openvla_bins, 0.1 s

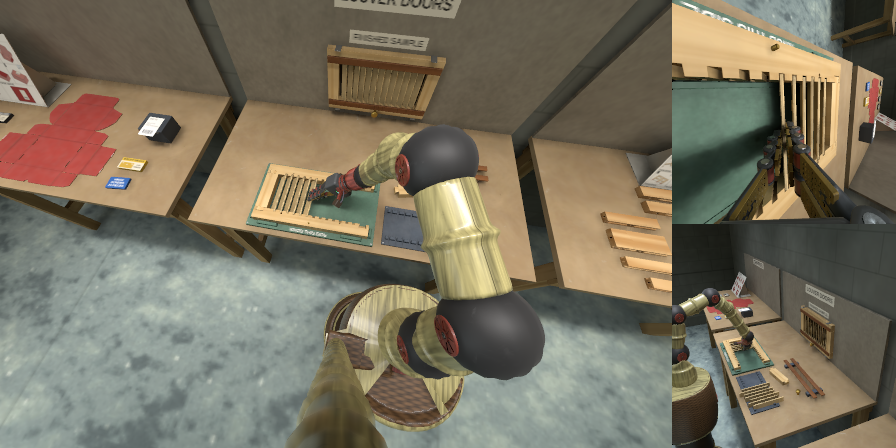R -94 -114 931, -70 17 70, -69 -41 -60, 5. Base. Head 11 66. Camera 846, 0 -40 -91

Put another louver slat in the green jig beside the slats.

128 128 128 128 128 128 0 128 128 128 128 128
